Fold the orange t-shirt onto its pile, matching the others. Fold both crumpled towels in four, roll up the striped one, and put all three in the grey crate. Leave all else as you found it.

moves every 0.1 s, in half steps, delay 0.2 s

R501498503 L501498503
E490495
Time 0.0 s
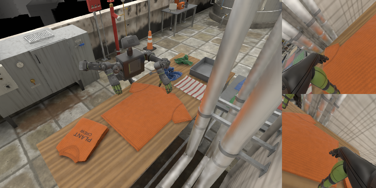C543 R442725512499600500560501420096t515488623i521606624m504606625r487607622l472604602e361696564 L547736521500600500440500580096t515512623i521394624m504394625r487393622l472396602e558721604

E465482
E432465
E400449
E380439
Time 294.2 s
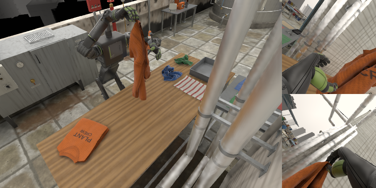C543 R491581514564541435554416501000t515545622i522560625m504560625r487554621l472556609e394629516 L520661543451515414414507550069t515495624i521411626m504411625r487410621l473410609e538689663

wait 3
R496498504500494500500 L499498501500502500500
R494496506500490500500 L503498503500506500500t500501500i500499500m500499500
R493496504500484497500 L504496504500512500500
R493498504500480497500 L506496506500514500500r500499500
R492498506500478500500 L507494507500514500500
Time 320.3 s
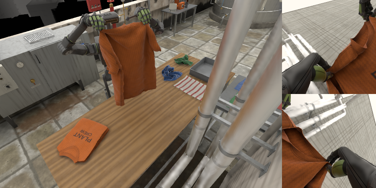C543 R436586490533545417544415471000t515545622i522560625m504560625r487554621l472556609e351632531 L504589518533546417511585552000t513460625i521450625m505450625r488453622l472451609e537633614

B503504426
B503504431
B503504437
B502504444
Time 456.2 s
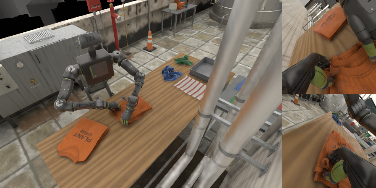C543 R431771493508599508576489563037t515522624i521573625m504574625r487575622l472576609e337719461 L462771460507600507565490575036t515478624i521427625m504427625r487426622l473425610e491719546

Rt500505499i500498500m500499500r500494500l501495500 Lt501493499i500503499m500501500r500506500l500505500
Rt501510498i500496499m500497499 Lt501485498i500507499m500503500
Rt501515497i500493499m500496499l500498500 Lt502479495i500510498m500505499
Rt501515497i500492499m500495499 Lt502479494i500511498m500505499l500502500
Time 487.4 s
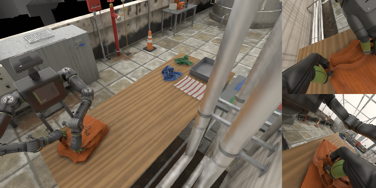C543 R346750408512596527547471583004t519543621i521562626m504561626r487557622l473557609e258715370 L388749389513596527533471590001t517457623i523442626m504442625r488448622l472446610e392701472

R495514491 L493514493
R493518490 L493518490
R492520488 L492520488e482500481
R492520488 L493520490e485498487
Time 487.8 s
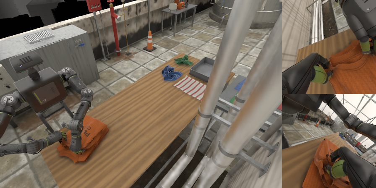C543 R345752407512595527547470583004t519543621i521562626m504561626r487557622l473557609e257716371 L387752388513596527533470590001t517457623i523442626m504442625r488448622l472446610e390702471

R493522490 L495520491e485500487
R496522493496500501500 L493522493497500500500e489504491
R496522493493500504500 L495522494493500504500e499508501
R497520494490500504500 L496520496491500505500e503512506
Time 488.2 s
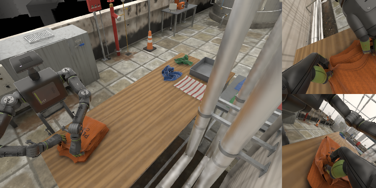C543 R344757404512596527547471583004t519543621i521562626m504561626r487557622l473557609e255717371 L386757385513596527533471590001t517457623i523442626m504442625r488448622l472446610e387702468

R497516497490502504500 L499516499491500505500e504510504
R497512500493500504500 L499514501493500504500e505506506
R497506500
L499500501
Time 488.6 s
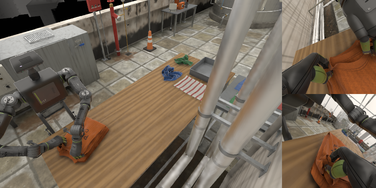C543 R343762402509598520548478585004t519543622i521562626m504561626r487557622l473557609e256717371 L385762383509597521534478591001t517457623i523441626m504442625r488448622l472446610e388704469

L499498501
hold
hold
hold
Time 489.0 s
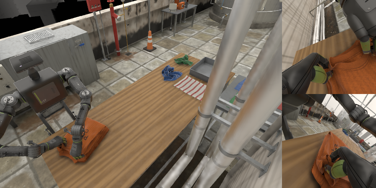C543 R343762402509598520548478585004t519543622i521562626m504561626r487557622l473557609e256717371 L385762383509598520534478591001t517457623i523441626m504442625r488448622l472446610e388704469

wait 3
R501500501t500521490i499483493 L500498503497500500500t502476488
R501500501496502501500t499511495i499489496m500495497r500501499l500504500 Lt501486494i497512495m500505498r500497500l500496500
R500500503t497494501i500499499m500502499r500507499l500507500 L500500503496500501500t499505500i498499498m500496499r500490500l499490500
R499500501496500501500t497487503i501503500m500504500r501508499 Lt498511502i498497499m500496500r500490500l500493500
Rt497482502i501508500m500508500r501509500l500510500 L500498503497498503500t499519502i499489500m500489500r500487500l500491500
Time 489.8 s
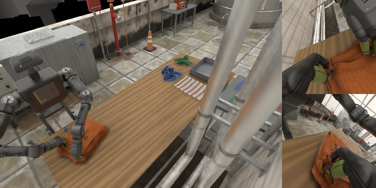C543 R343762402509598518549480585005t518542622i520562626m504562625r487558622l473559609e256717371 L385762383509598519534479592001t516458623i522441626m504441625r488446622l472444609e389705470

R500498503497500503500t497486501m500506500 L499498501497500503500i499492500m500494500r500494500l501493500
R500498503496500504500t499490500i500507500m500509500r500507500l500509500 L500500503496500501500t500517500i500491500m500492500r500491500l501491500
R500498503496500501500t500496500m500505500l500506500 L500498503496500501500t500505500i500496500m500497500r500495500l500493500
R500498503496500501500t500497500i500504500m500504500r500506500l500506500 L500498503496500501500t500504500i500495500m500494500r500493500l500492500
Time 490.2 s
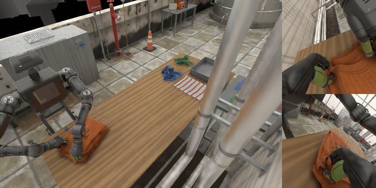C543 R343763401508598517549482585029t515525624i521568625m504569625r488567622l473569609e256717371 L385763383508598517534482592026t515474624i521433625m504432625r488434622l472434610e390706471

R500498503496500501500t500496500i500505500m500504500r500506500l500506500 L499498501496500501500t500503500i500494500m500494500r500493500l500492500
R500498503496500501500m500503500 L500498503496500501500t500503500
Rt500495500i500505500m500504500r500505500l500505500 L500498503497500503500t500504500i500495500m500495500r500495500l500495500
R500498503497500503500m500503500 L500498503497500503500
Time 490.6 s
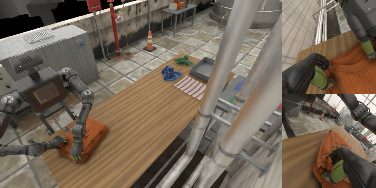C543 R343763401506599513549485586042t515519624i521575625m504576625r488576622l472578610e257716371 L385763382507599513534485593042t515482624i521425625m504425625r488424622l473422610e391707472

L499498501496500501500t500503500
R500498503497500500500 L500498503
hold
R500498500
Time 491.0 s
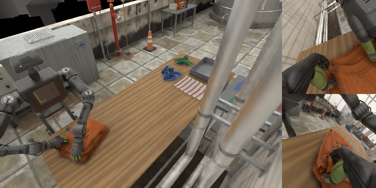C543 R343763401505599512549487586049t514515624i521579625m504579625r488580621l472582610e257716371 L385763382505599511535488593049t515485624i521421625m504421625r488421622l473419610e392707473

hold
hold
hold
hold
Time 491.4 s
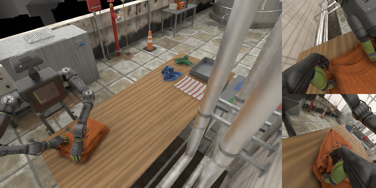C543 R343763401505599511549488586049t514515624i521579625m504579625r488580621l472582610e257716371 L385763382505599511534488593049t515485624i521421625m504421625r488421622l473419610e392707473

R500494503 L500494503
R500476503 L500476503
R500454503 L500454503
R500438503500502500500 L500438506500498500500
R498432504500506503500e498468491 L501432507499496501500
R499440501499518501500 L505440514497490500500
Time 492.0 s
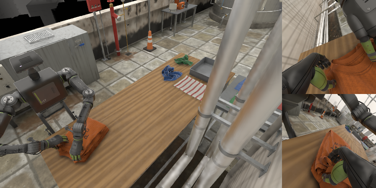C543 R343758401506599511550488586049t514515624i521579625m504579625r488580621l472582610e257714370 L385758382505599511535488593050t515486624i521421625m504421625r488421622l473419610e392705473

R499452499497528503500 L509454524497484500500
R496462493498532504500 L515464540496480501500
R496466490498534504500 L522466551496480501500e541478554
R493468487497534503500 L527468562496480501500
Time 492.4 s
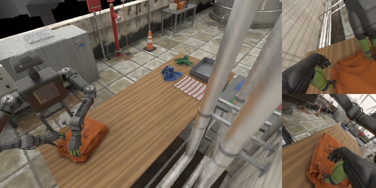C543 R342745400505600509562490577049t514515624i521579625m504579625r488580621l472582610e253707369 L386745385504599509526490596050t515486624i521421625m504421625r488421622l473419610e399699480

R492470483497532503500 L529472571496482501500
R491474481497532503500 L532476579496482501500
R491476481497532503500 L535476582496482501500
R488478478496532504500 L537478585497480503500
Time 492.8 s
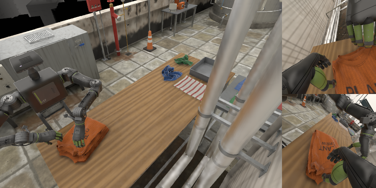C543 R341739396504600506580493559049t514515624i521579625m504579625r488580621l472582610e247703369 L392739399503600506511494599050t515486624i521421625m504421625r488421622l473419610e409695497

R487480477497534506500 L539480587499480501500
R485480478498534504500 L536482587497482500500e517490587
R485480478497532503500 L535480582496482501500e512488587
R484480479497532503500 L533480578496482501500
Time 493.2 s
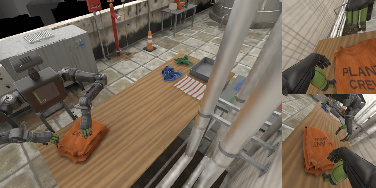C543 R338735391502600503593497537049t514515624i521579625m504579625r488580621l472582610e242699370 L400735417501600503496497600050t515486624i521421625m504421625r488421622l473419610e414694517

R484482479498532504500 L531480572497480500500
R482482481498532504500 L527482565499478501500
R481480479499534501500 L523482558499478501500
R480480481499534501500 L523482555500476500500
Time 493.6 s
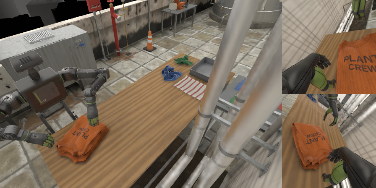C543 R335731386500600501599499513049t514515624i521579625m504579625r488580621l472582610e237697371 L407731434501600500482500598050t515486624i521421625m504421625r488421622l473419610e414693534

R478480479500532500500 L522480553501476499500
R477482478500532500500 L522482553501476499500
R476482476500532500500 L522482553500476500500
R476482476500532500500 L520482552501476501500
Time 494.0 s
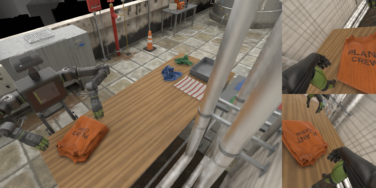C543 R331727381500600500599500488049t514515624i521579625m504579625r488580621l472582610e233695372 L412727445501600500464501593050t515486624i521421625m504421625r488421622l473419610e413691544

R474484475500534500500 L519484550501474501500
R473486473499534501500 L519484548500474500500
R472484472499532501500 L519484548500476500500
R470484473500532500500 L519486548500476500500
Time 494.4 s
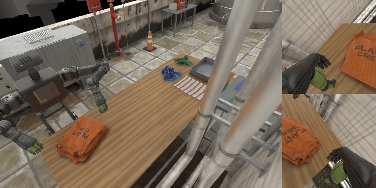C543 R325724375501600500593500463049t514515624i521579625m504579625r488580621l472582610e228693374 L417724457500600500447500585050t515486624i521421625m504421625r488421622l473419610e410690553

R471486475500532500500 L518488546501476499500
R475490479500526500500 L514490536501480499500
R482494484500518500500 L509492524500486500500
R490496492499510501500 L504494513
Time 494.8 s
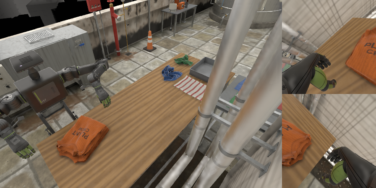C543 R320721369501600500581500442049t514515624i521579625m504579625r488580621l472582610e225692376 L421721466500600500432500574050t515486624i521421625m504421625r488421622l473419610e408690560

hold
R499498501
hold
hold
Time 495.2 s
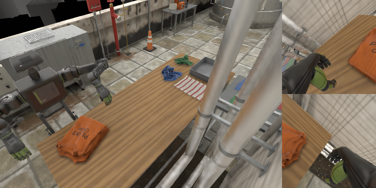C543 R318721367500600500577500436049t514515624i521579625m504579625r488580621l472582610e225692376 L422720469500600500429500571050t515486624i521421625m504421625r488421622l473419610e407690561

hold
hold
L497500500
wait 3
Rt505502501i500504500m500501500
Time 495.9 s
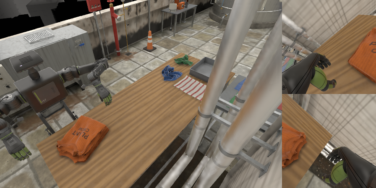C543 R318721367500600500577500437049t514515624i521579625m504579625r488580621l472582610e225692376 L422721468500600500429500571050t515486624i521421625m504421625r488421622l473419610e407690561

Rt529515499i501519498m500513502r499505501l500501500
Rt549538487i503540491m500538500r498522500l498507498
Rt547558469i505553476m500558487r497544492l493519493
Rt519566456i504541476m500554477r496548483l489533482
Rt490553463m500533479r497538478l491529481
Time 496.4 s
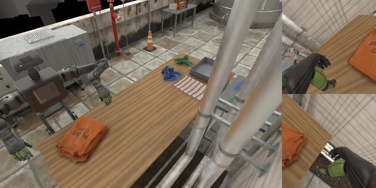C543 R318721367500600500577500437054t556539619i523610620m504607627r486595623l471587608e225692376 L422721468500600500429500571050t515486624i521421625m504421625r488421622l473419610e407690561

Rt485530478i501508492l495518485
Rt491511492i500503496m501505495r499509491l498508492
Rt495504498r500504496l499504496
R505504506500498497500t496501501i500501499r500502498
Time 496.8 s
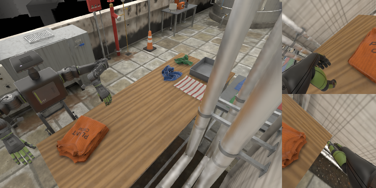C543 R318721367500600500577500437030t559602575i527642598m504652604r482643600l461621587e225692376 L422721468500600500429500571050t515486624i521421625m504421625r488421622l473419610e407690561

R518512514497496494500t497501501m500500499
R534524523495496491500t499500500
R548536532492494488500e523506487
R558544537489490485500t498501499e530512486 Le500494500
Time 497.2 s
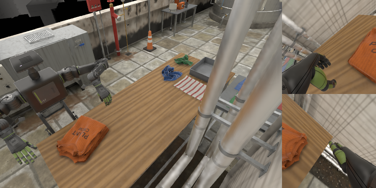C543 R321723369503600498578497438030t556604575i527644597m505653602r482645598l460622585e225693375 L422721468500600500429500571050t515486624i521421625m504421625r488421622l473419610e407690561

R559544538489490485500t496502500
R558544539491490484500t498501500
R556544538489490483500t501500500
R556544538491490484500t501500500
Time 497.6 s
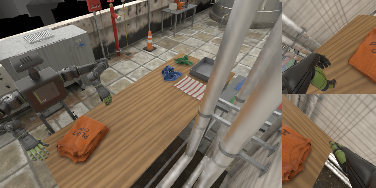C543 R336733377515598492582483445029t553605575i527644597m505653602r482645598l460622585e235698372 L422721468500600500429500571050t515486624i521421625m504421625r488421622l473419610e407689561

R558544539489490485500t501500500
R558546537488492484500t502499500
R558546537489492483500
R556544538491490484500
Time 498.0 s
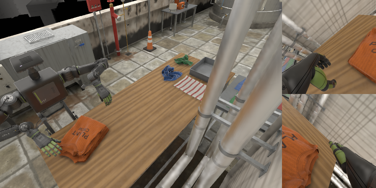C543 R349743385528595486582469453030t556604574i527644597m505653602r482645598l460622585e246707370 L422721468500600500429500571050t515486624i521421625m504421625r488421622l473419610e407689561

R556544538491490484500e549548506
R549540533489492485500t499500500
R540530526492492488500
R523518517496496493500
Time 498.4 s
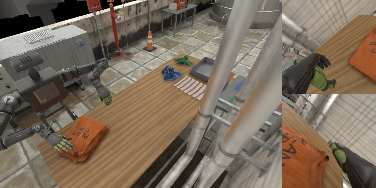C543 R361752392538591483581458460030t557603574i527644597m505653602r482645598l460622585e254716371 L422721468500600500429500571050t515486624i521421625m504421625r488421622l473419610e407689561

hold
R499498501
hold
hold
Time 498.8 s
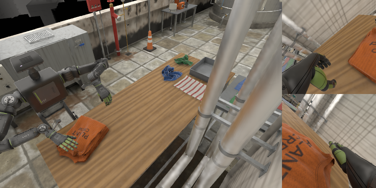C543 R365755395543588481580453463030t555604574i527644597m505653602r482645598l460622585e259721372 L422721469500600500429500571050t515486624i521421625m504421625r488421622l473419610e407689561

hold
hold
R497498497
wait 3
R501506501
R506516500
R510528499
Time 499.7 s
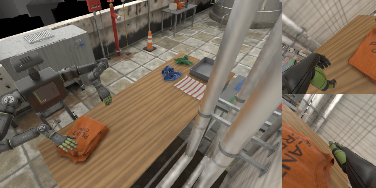C543 R365755394543588481580453463030t555604574i527644597m505653602r482645598l460622585e259722372 L422721469500600500429500571050t515486624i521421625m504421625r488421622l473419610e407689561

R510536499
R510540499
R507540499
R503538500e504514507
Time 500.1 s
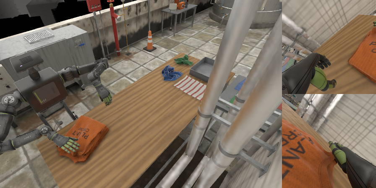C543 R368761394543588481580453463030t555604574i527644597m505653602r482645598l460622585e261725374 L422721469500600500429500571050t515486624i521421625m504421625r488421622l473419610e407689561

R501538501e503512506
R500538500
R499540501500498500500 L499498501
R497532500
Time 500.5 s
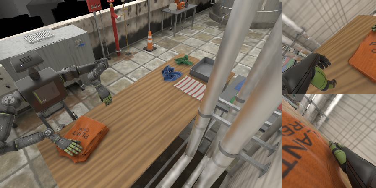C543 R369771394543588481580453463030t555604574i527644597m505653602r482645598l460622585e262729376 L422721469500600500429500571050t515486624i521421625m504421625r488421622l473419610e407689561

R496522501
R497510500
hold
R499500501
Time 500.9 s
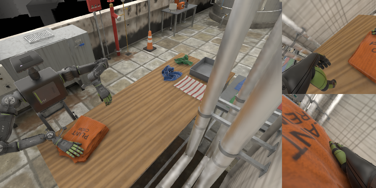C543 R369778394543588481580453464030t555604574i527644597m505653601r482645597l460622585e261732378 L422721469500600500429500571050t515486624i521421625m504421625r488421622l473419610e407689561

Rm500500501
hold
Rm499499502
hold
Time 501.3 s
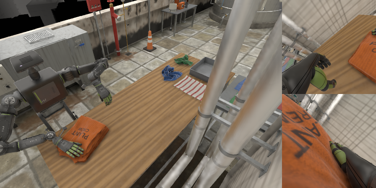C543 R369778394543588481580453464030t555604574i527644597m505654601r482645597l460622585e261732378 L422721469500600500429500571050t515486624i521421625m504421625r488421622l473419610e407689561

R497506500
R497512500m500499500
Rm500500499
R500502500m500499500
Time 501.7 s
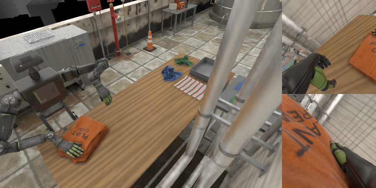C543 R369779394543588481580453463030t555604574i527644597m504654602r482645597l460622585e261733378 L422721469500600500429500571050t515486624i521421625m504421625r488421622l473419610e407689561

hold
Rm500499502
hold
hold
R497500500t499501500m501499501
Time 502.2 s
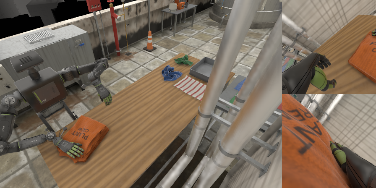C543 R369779394543588482580453463030t555604574i527644597m504653602r482645597l460622585e261733378 L422721469500600500429500571050t515486624i521421625m504421625r488421622l473419610e407689561

Rt498501500
Rt497501500
hold
R497496500t499500500
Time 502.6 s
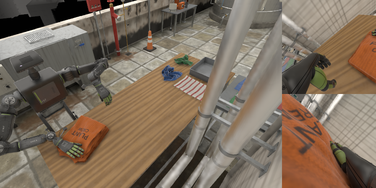C543 R369779394543588482580453463029t553605574i527644597m505653602r482645597l460622585e261733378 L422721469500600500429500571050t515486624i521421625m504421625r488421622l473419610e407689561

R499484499
R499470499
R500454500e503478486
R500446500t502499501e505474485
R500454503m499500499e506478489
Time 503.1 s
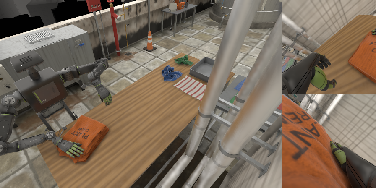C543 R369776394543588482581453463029t553605574i527644597m505653602r482645597l460622585e261732377 L422721469500600500429500571050t515486624i521421625m504421625r488421622l473419610e407689561

R501464507t502499500
R507474523t501500500m500501499
R517478539
R523482552
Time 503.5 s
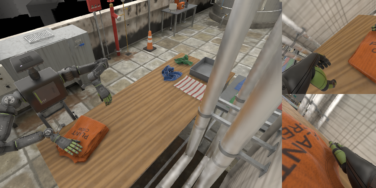C543 R370766395543588481581453464029t555604574i527644597m504653602r482645597l460622585e264727375 L422721469500600500429500571050t515486624i521421625m504421625r488421622l473419610e407689561

R526484558
R524488559t501500500e554516518
R524494556e556514519
R523500555t499500500e553520525
